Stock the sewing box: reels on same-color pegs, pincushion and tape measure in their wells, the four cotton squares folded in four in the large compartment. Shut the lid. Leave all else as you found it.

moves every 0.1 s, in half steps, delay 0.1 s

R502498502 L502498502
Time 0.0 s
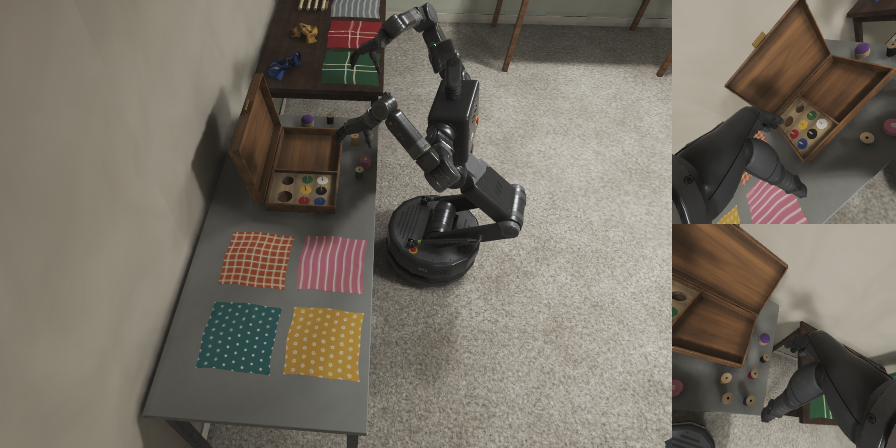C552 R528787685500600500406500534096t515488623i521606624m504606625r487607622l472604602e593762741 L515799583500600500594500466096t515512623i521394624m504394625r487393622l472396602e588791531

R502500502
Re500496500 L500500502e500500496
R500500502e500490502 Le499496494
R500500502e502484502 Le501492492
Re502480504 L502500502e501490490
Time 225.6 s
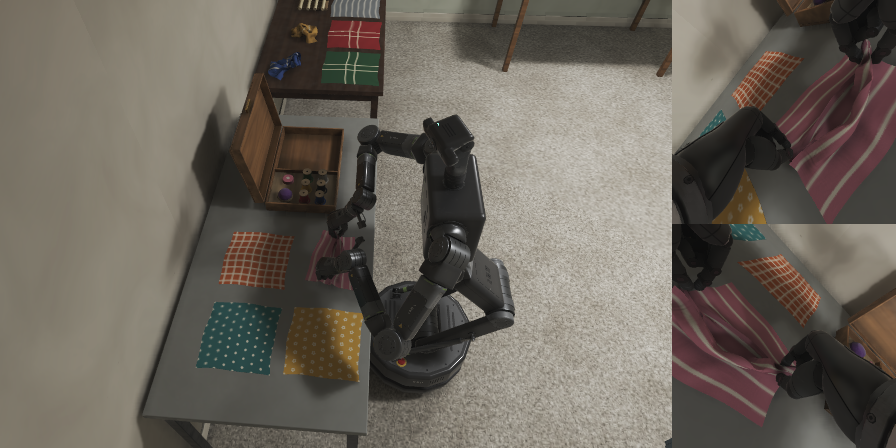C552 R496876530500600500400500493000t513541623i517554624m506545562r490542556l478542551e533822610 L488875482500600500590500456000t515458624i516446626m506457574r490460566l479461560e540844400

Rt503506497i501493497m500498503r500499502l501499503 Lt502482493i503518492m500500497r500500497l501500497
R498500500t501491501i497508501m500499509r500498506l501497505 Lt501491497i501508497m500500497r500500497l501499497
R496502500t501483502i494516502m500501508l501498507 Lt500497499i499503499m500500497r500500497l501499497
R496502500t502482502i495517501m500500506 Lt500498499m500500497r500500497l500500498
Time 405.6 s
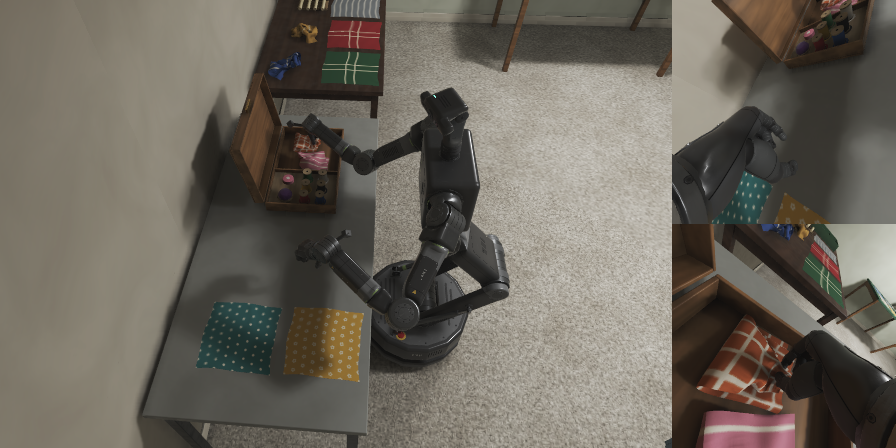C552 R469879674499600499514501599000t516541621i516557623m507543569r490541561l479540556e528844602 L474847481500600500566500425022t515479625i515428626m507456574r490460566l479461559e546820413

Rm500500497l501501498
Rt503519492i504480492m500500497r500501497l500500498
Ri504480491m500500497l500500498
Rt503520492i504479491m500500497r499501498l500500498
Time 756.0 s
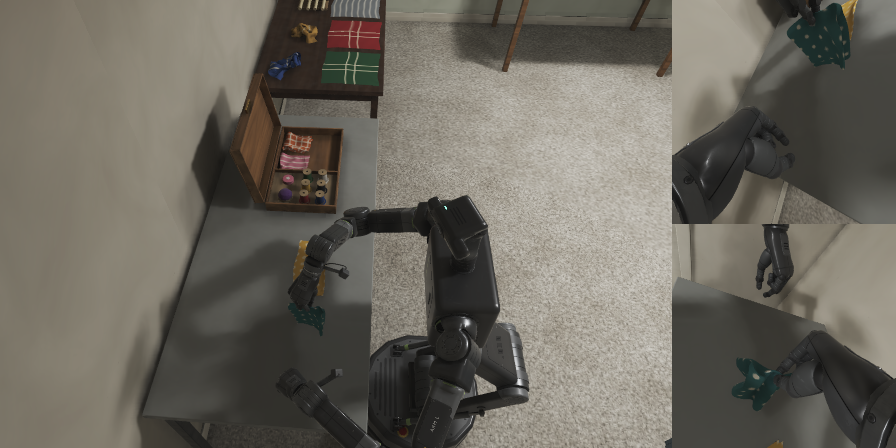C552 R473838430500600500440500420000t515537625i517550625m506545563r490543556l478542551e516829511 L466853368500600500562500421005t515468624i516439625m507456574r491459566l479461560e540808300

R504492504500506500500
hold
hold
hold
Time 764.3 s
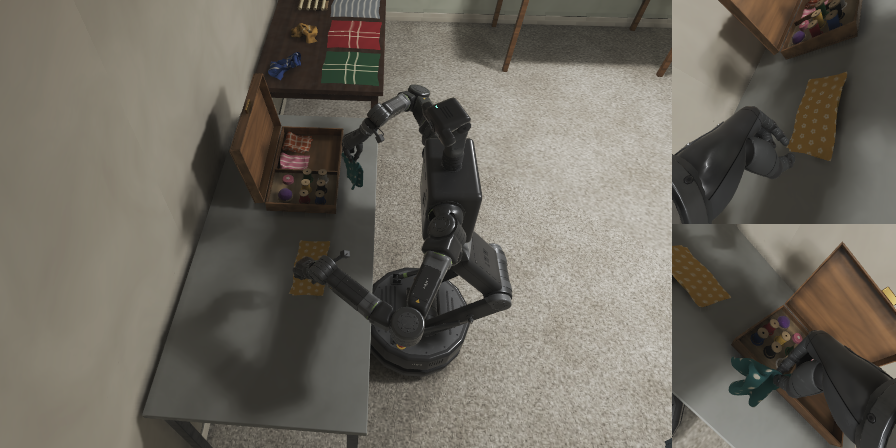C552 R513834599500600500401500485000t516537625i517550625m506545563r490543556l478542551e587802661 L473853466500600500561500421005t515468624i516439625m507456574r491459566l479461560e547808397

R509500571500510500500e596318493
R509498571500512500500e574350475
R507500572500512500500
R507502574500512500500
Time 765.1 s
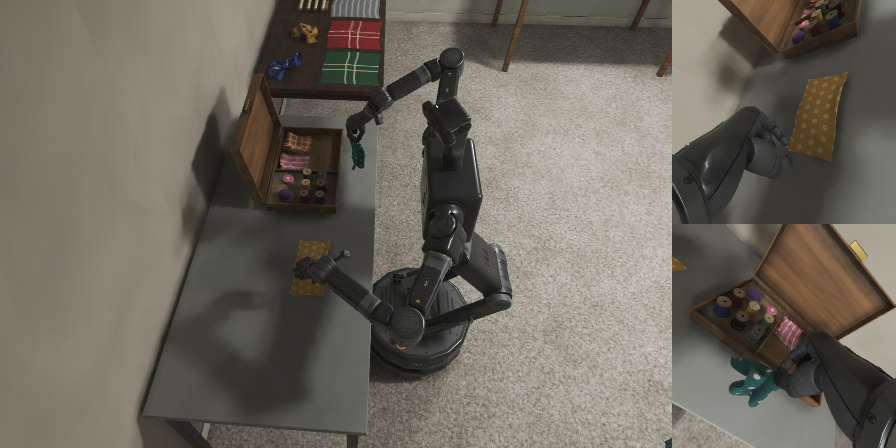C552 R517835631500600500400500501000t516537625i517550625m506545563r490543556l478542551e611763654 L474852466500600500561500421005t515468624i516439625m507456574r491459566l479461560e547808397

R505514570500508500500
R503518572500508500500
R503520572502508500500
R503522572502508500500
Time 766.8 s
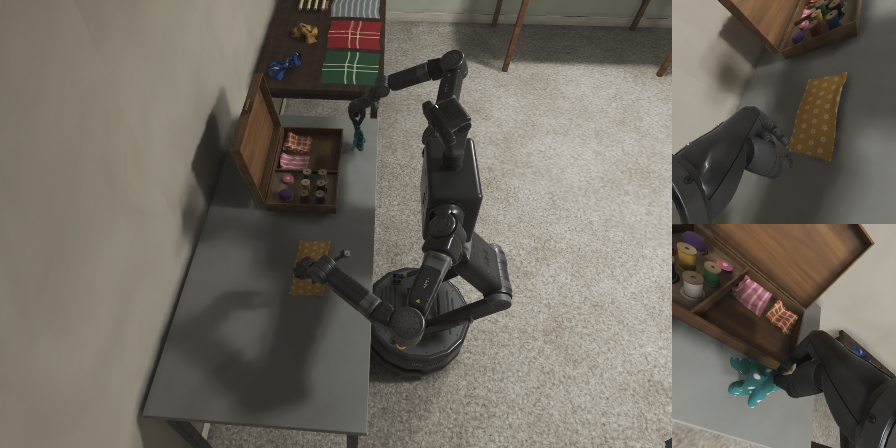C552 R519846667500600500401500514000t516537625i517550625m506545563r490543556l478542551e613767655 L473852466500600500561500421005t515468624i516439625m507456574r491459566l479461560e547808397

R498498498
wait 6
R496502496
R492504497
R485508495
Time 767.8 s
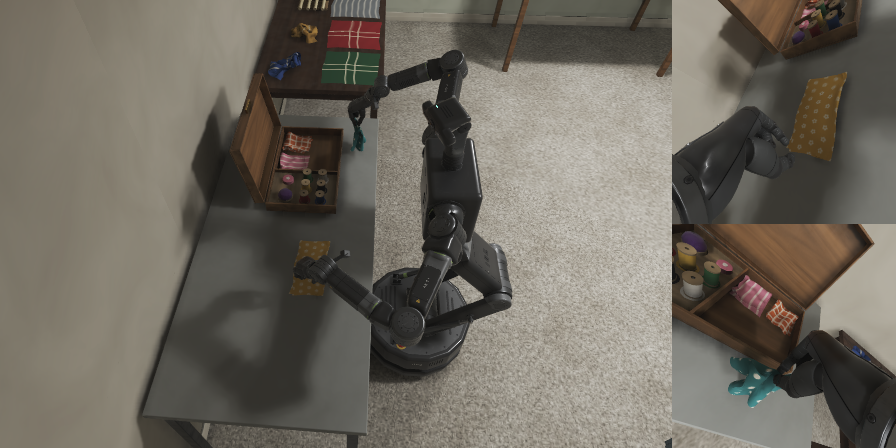C552 R518847667500600500401500514000t516537625i517550625m506545563r490543556l478542551e612767655 L474852466500600500561500421005t515468624i516439625m507456574r491459566l479461560e547808397

R480510496
R472514497
R470516497500502498500
R468516497
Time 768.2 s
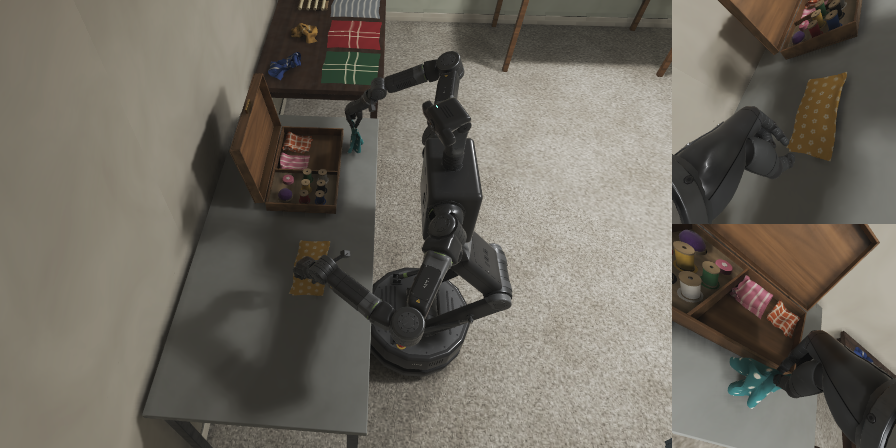C552 R514850666500600500401500514000t516537625i517550625m506545563r490543556l478542551e608771657 L473852466500600500561500421005t515468624i516439625m507456574r491459566l479461560e547808397

R466514497500500498500
R466514497500500496500
R466512499
R466512501500500496500
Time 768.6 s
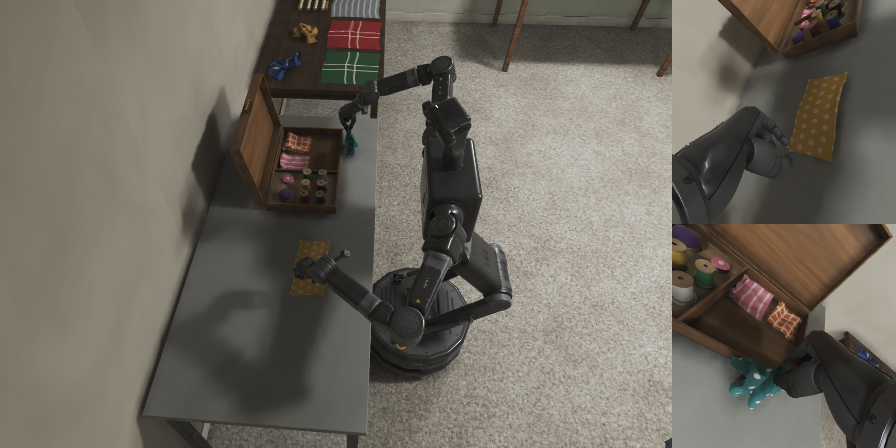C552 R507853666503600499401503514000t516537625i517550625m506545563r490543556l478542551e602779660 L473852466500600500561500421005t515468624i516439625m507456574r491459566l479461560e547808397

R466510501499500494500
R468512501499500494500
R468512501499500494500
R468512501501500494500
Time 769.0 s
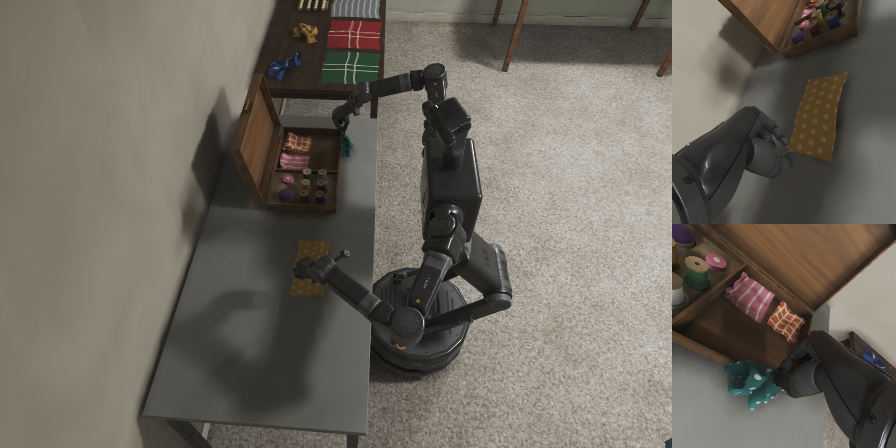C552 R499856667507600498401507514000t516537625i517550625m506545563r490543556l478542551e596789662 L473852466500600500561500421005t515468624i516439625m507456574r491459566l479461560e547808397

R468512501501500492500
R470512501499500492500
R470514501499500492500
R472514501499500492500
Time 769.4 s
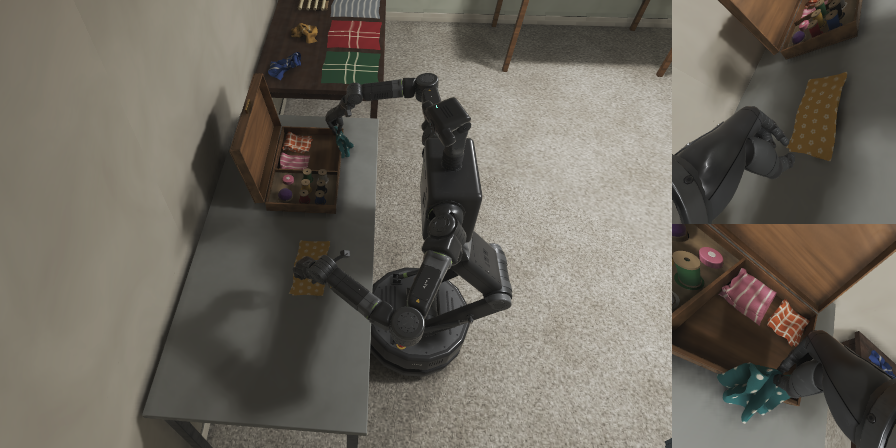C552 R493859667513599498402513514000t516537625i517550625m506545563r490543556l478542551e588801662 L473852466500600500561500421005t515468624i516439625m507456574r491459566l479461560e547808397

R472514501499500492500
R472514501499500492500
R472516499499500492500
R472516499499500492500
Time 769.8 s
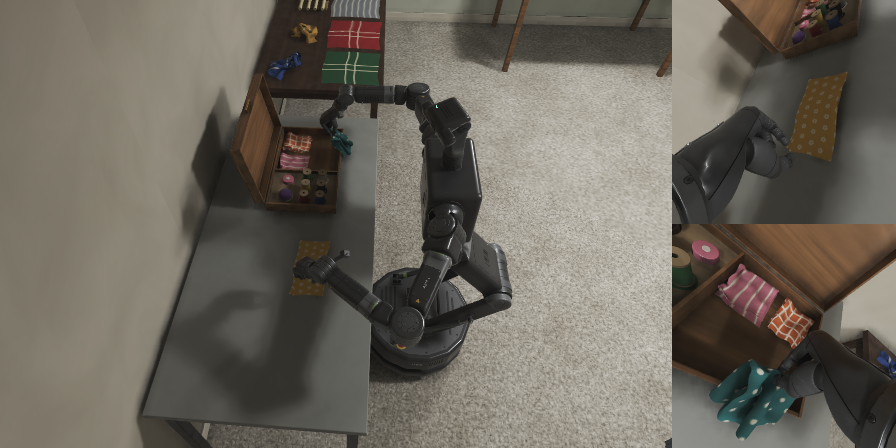C552 R488862668518598497403518514000t516537625i517550625m506545563r490543556l478542551e579809659 L473852466500600500561500421005t515468624i516439625m507456574r491459566l479461560e547808397

R474516500501500492500
R478514502501500492500
R482510502499500494500
R488506499500500496500
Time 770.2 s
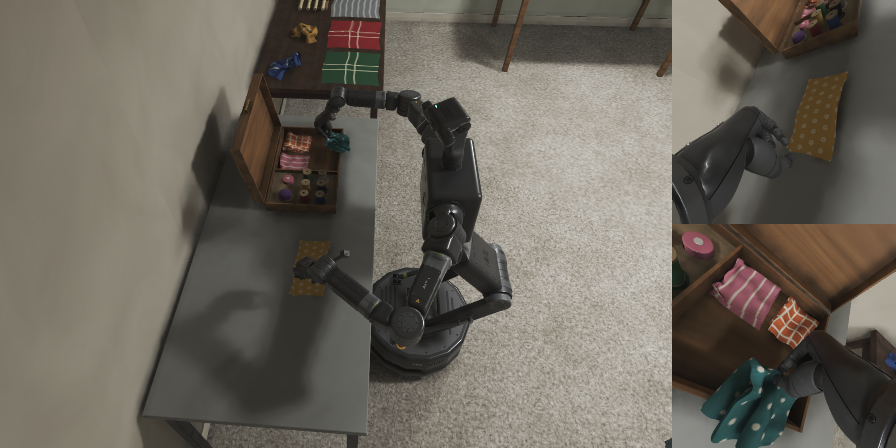C552 R483866668524597496404524514000t516537625i517550625m506545563r490543556l478542551e571814657 L473853466500600500561500421005t515468624i516439625m507456574r491459566l479461560e547808397

R492504499
hold
R500498500500500500500
hold
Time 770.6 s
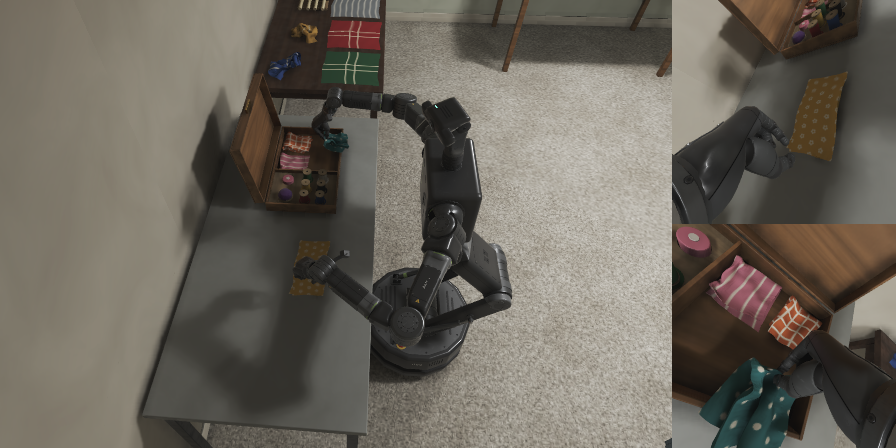C552 R482867668525597496404526514000t516537625i517550625m506545563r490543556l478542551e569815656 L473853466500600500561500421005t515468624i516439625m507456574r491459566l479461560e547808397

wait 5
R504496498
hold
hold
R500498500
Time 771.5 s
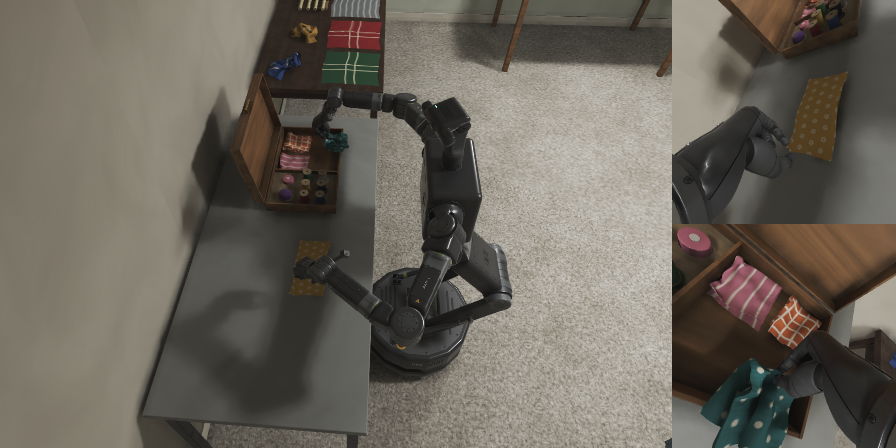C552 R482867668525597496404526514000t516537625i517550625m506545563r490543556l478542551e570815656 L473853466500600500561500421005t515468624i516439625m507456574r491459566l479461560e547808397

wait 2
R498500498
R492502499
R486506499
R482508502
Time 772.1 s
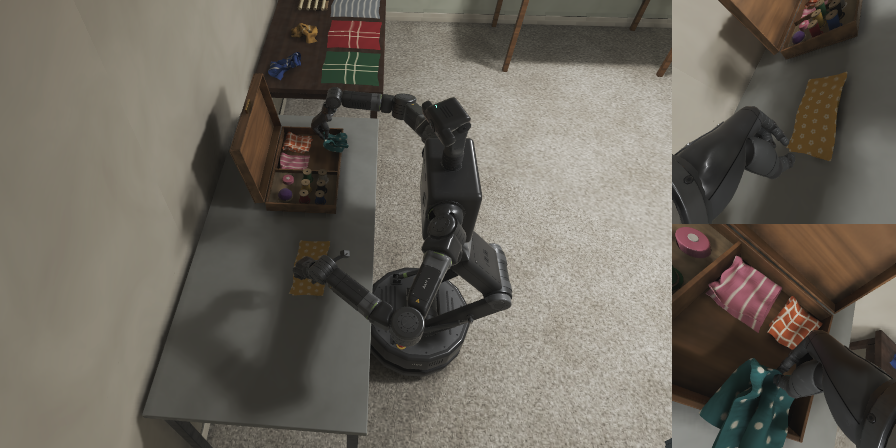C552 R480867668525597496404525514000t516537625i517550625m506545563r490543556l478542551e568816655 L473853466500600500561500421005t515468624i516439625m507456574r491459566l479461560e547808397

R478512502
R476512502
R476514500
R478514500
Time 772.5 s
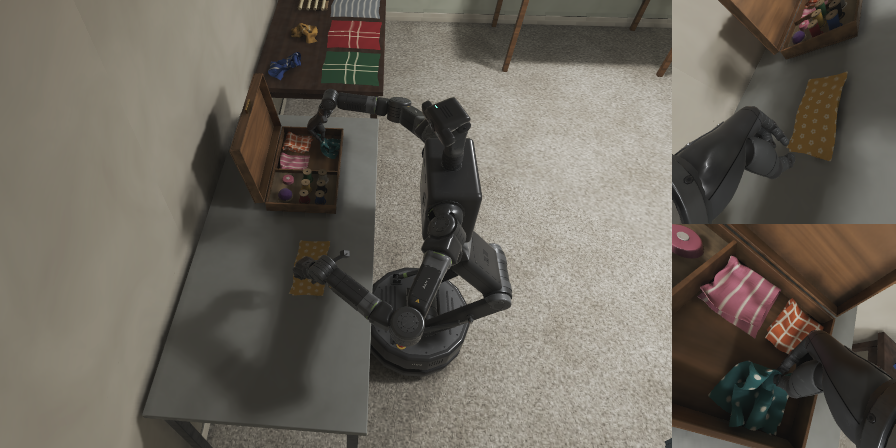C552 R475870669525597496404526514000t516537625i517550625m506545563r490543556l478542551e562818652 L473853466500600500561500421005t515468624i516439625m507456574r491459566l479461560e547808397

R478514500
R478514502
R480516502 L502498500
R482516500
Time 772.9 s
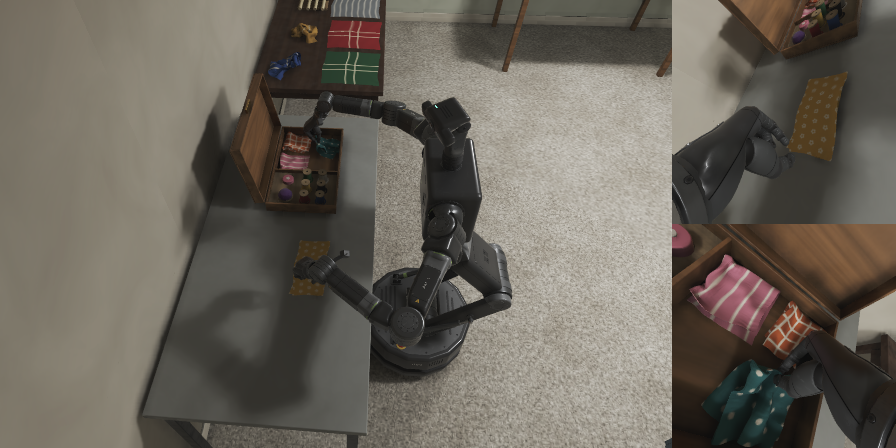C552 R470874669525597496404526514000t516537625i517550625m506545563r490543556l478542551e556820649 L473853466500600500561500421005t515468624i516439625m507456574r491459566l479461560e547808397

R486514499
R488510499
R492504501
R498502500500500498500
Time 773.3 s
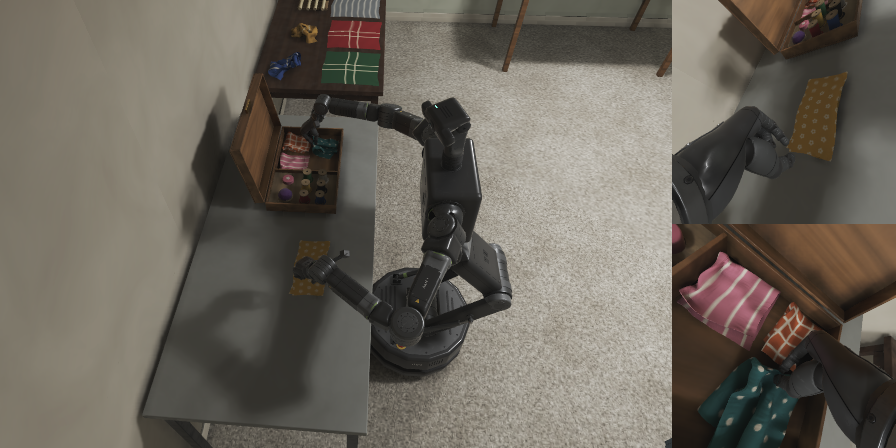C552 R468877669525597496404526514000t516537625i517550625m506545563r490543556l478542551e553821647 L473853466500600500561500421005t515468624i516439625m507456574r491459566l479461560e547808397

hold
R502498500
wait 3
R502498502500498502500
R503498506500496502500
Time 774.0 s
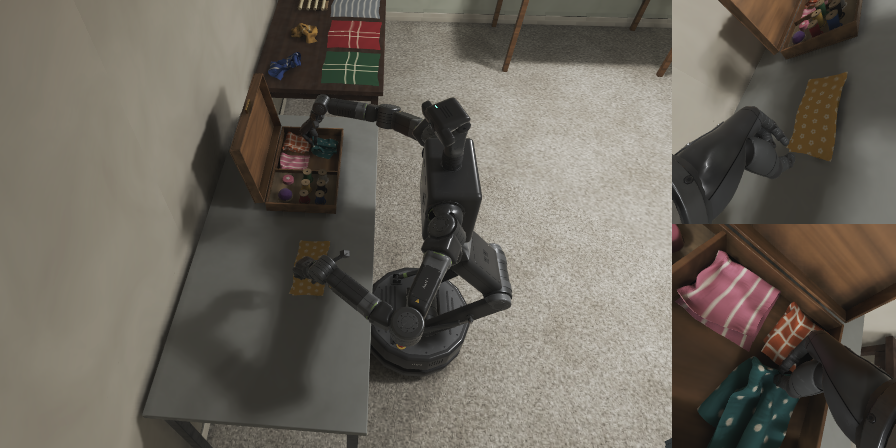C552 R468877669526596496405527513000t516537625i517550625m506545563r490543556l478542551e552821646 L473853466500600500561500421005t515468624i516439625m507456574r491459566l479461560e547808397

R505498508500494500500
R505496510500494500500
R505496510500492502500
R505496512500490502500
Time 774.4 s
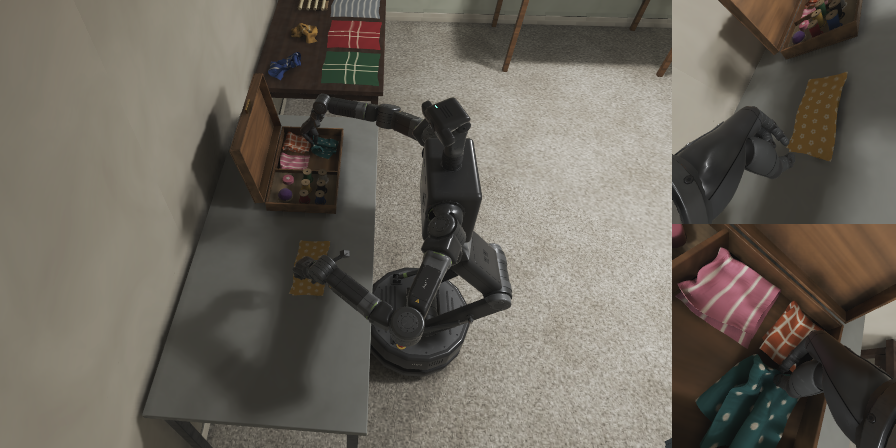C552 R468877671525597497404526509000t516537625i517550625m506545563r490543556l478542551e552820646 L473853466500600500561500421005t515468624i516439625m507456574r491459566l479461560e547808397

R505498512500492500500
R505498510500492500500
R505498506
R502498504502496500500
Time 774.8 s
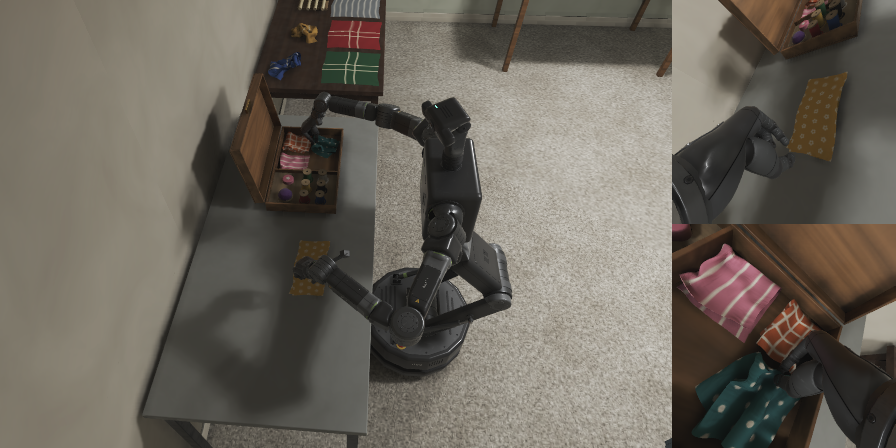C552 R469877673525597499403526504000t516537625i517550625m506545563r490543556l478542551e551820646 L473853466500600500561500421005t515468624i516439625m507456574r491459566l479461560e547808397

R502496504
R502498502500498500500
hold
hold
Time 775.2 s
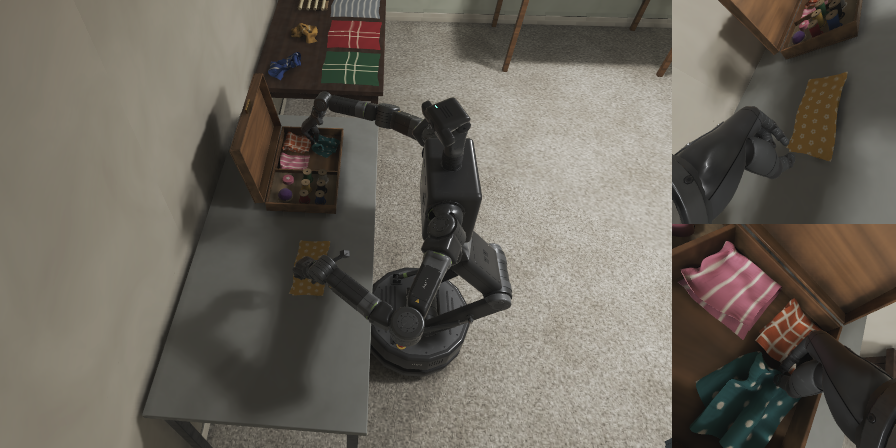C552 R469877674526597499403526502000t516537625i517550625m506545563r490543556l478542551e551820646 L473853466500600500561500421005t515468624i516439625m507456574r491459566l479461560e547808397

hold
Rt502526488i505473486m500500501l500500501
Rt501513495i502490495m500499505r500499502l501498502
Rt500496499i499511500m500499509r500498507l500499504
Rt499491500i497518501m500501507r500498505l500498505
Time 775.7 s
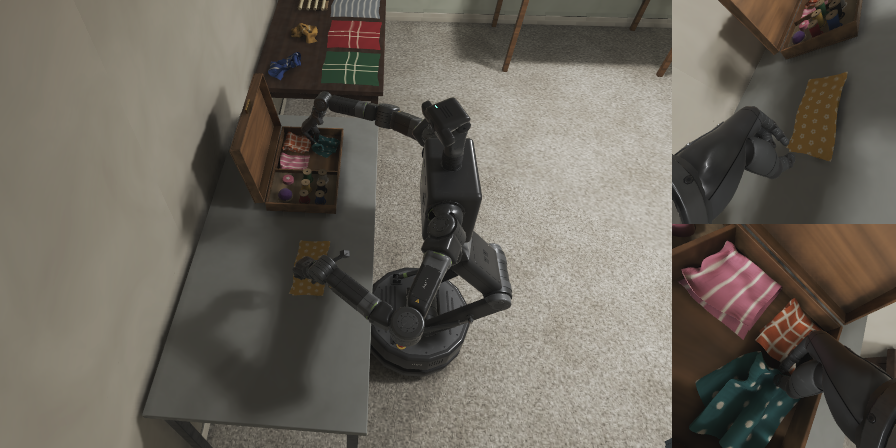C552 R469877674526597499403526502000t516536624i517555625m506544570r490541560l478540554e551820646 L473853466500600500561500421005t515468624i516439625m507456574r491459566l479461560e547808397

Rt499488501i497517500m500500506r500499503
Rt500492501i499509500r500500502l500500502
Rt500498500i500501500r500500502l501500502
Ri500499500r500500502
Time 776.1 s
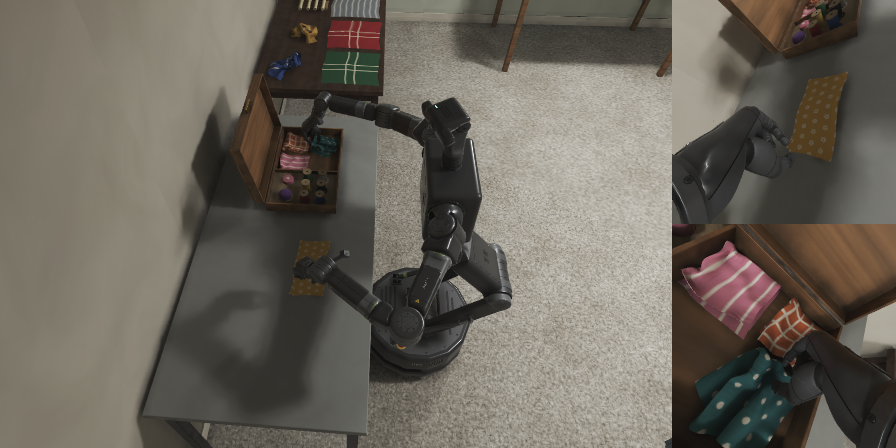C552 R469877674526597499403526502013t515527624i515567625m506544574r490540564l479539558e551820646 L473853466500600500561500421005t515468624i516439625m507456574r491459566l479461560e547808397

Rr500500502l501500502
Rr500500502
Rr500500502l500500501
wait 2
R502492498500500502500
R502486498
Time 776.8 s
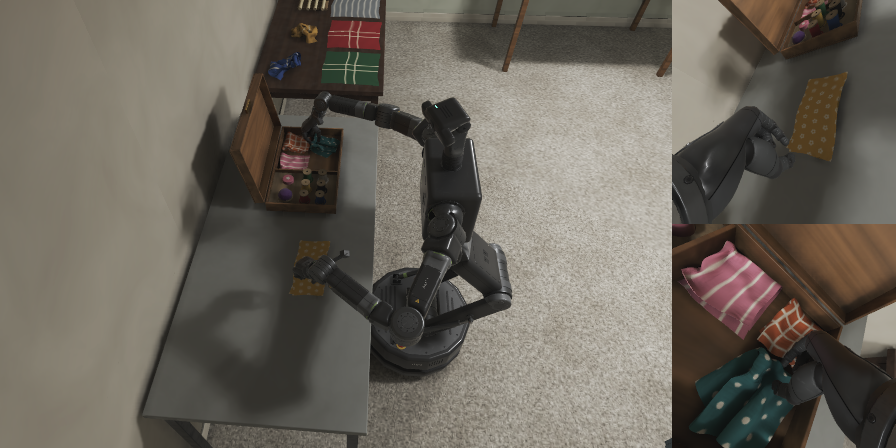C552 R469877674525597500403525502013t515527624i515567625m506544574r490540566l479539559e551820646 L473853466500600500561500421005t515468624i516439625m507456574r491459566l479461560e547808397

R504480500500500504500
R504472500501500506500
R504466500501500508500
R504462500501500508500
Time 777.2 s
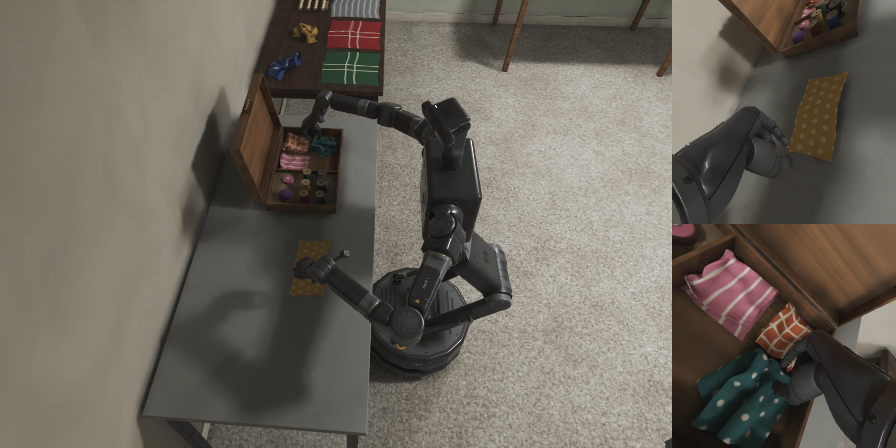C552 R469872674522598500402522502013t515527624i515567625m506544574r490540566l479539559e554819648 L473853466500600500561500421005t515468624i516439625m507456574r491459566l479461560e547808397

R506462499499500508500
R510464499499500510500
R518468498501502510500
R526474498501504510500
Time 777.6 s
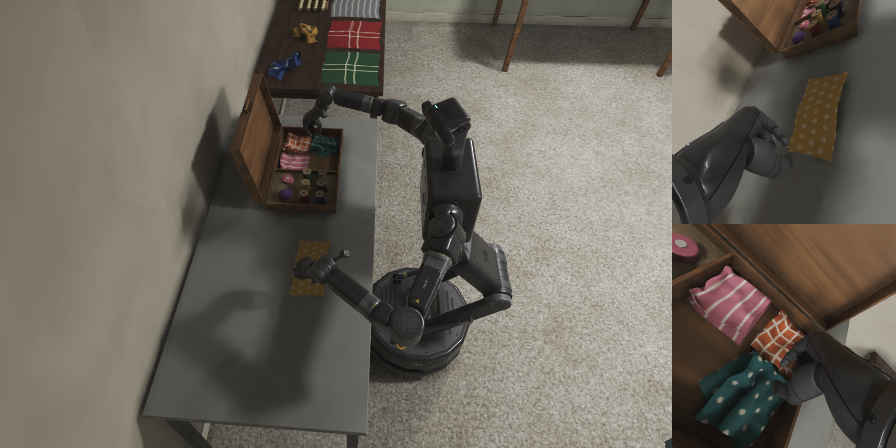C552 R471865674515599500401515503013t515527624i515567625m506544574r490540566l479539559e561817652 L473853466500600500561500421005t515468624i516439625m507456574r491459566l479461560e547808397

R530478497499504512500
R530482497499504512500
R528484497499504510500
R524486498501504508500
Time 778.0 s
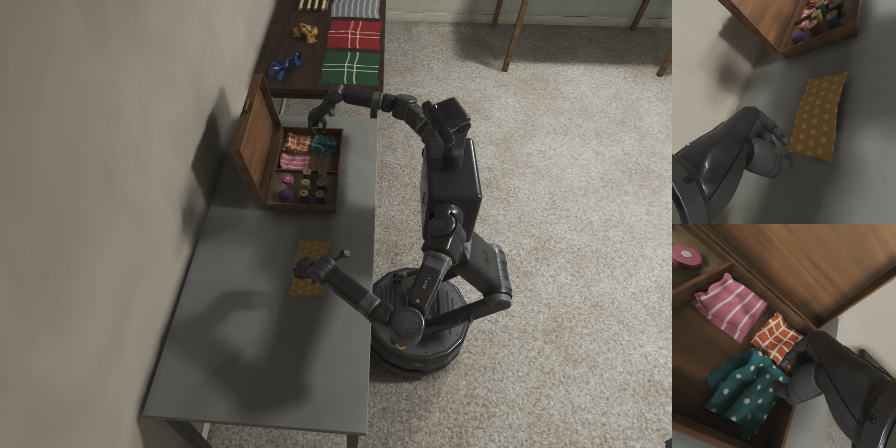C552 R477862674507600500400507506013t515527624i515567625m506544574r490540566l479539559e572815656 L473852466500600500561500421005t515468624i516439625m507456574r491459566l479461560e547808397

R516490498
R510494497500502502500
R504496498
hold
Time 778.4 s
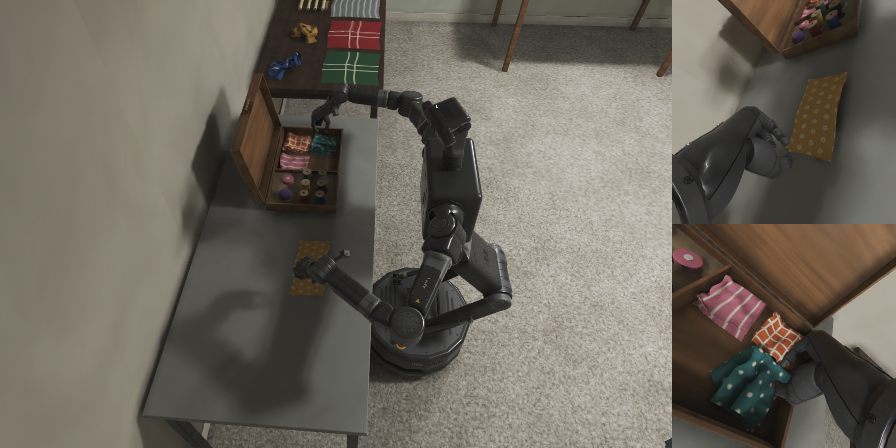C552 R478861674505600500400505507013t515527624i515567625m506544574r490540566l479539559e576814658 L473853466500600500561500421005t515468624i516439625m507456574r491459566l479461560e547808397

hold
R503492494500498500500t500494500i500505500
R507484487500498502500t500489500i500511500 L502498496
R512474477500498502500t500488500i500512500 L501498494
R517464466498496502500e525470512 L501498492
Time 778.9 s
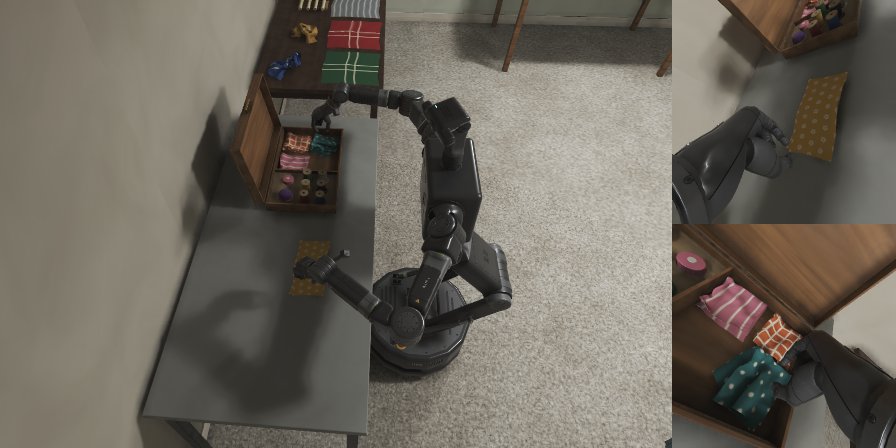C552 R479859672504600500400504507024t515520624i515574625m506544574r490540566l479539559e578812659 L473852466500600500561500421005t515468624i516439625m507456574r491459566l479461560e547808397

R520456458498494502500i500503500 L501498492
R522450452500494504500 L501498490
R521446448500494504500 L501498490
R521448446498492502500 L501500490
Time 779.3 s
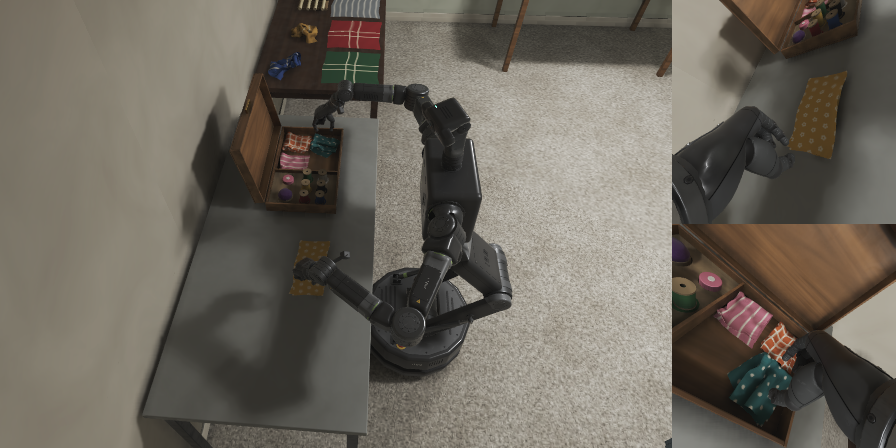C552 R483850663502600500400502503032t515514624i515579625m506544574r490540566l479539559e584804661 L473852464500600500561500421005t515468624i516439625m507456574r491459566l479461560e548808396

R519454444498490502500 L501500490
R516462440498490502500 L501498490
R514470438500488502500 L501498492
R510476435500486500500 L501498492
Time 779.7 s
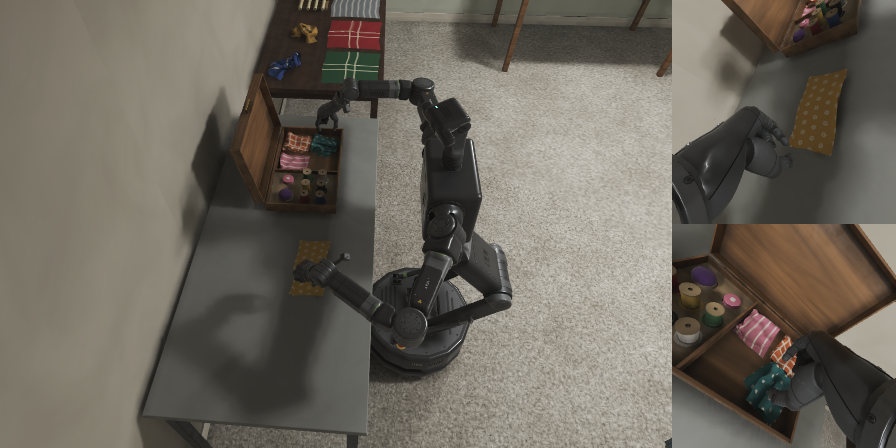C552 R486842651500600500400500496032t515514624i515579625m506544574r490540566l479539559e587800662 L474852462500600500561500421005t515468624i516439625m507456574r491459566l479461560e549807396

R506484433500484500500 L501500492
R504492433498484500500 L499500490
R504496433498482500500 L499500490
R502496434500482500500 L501498490
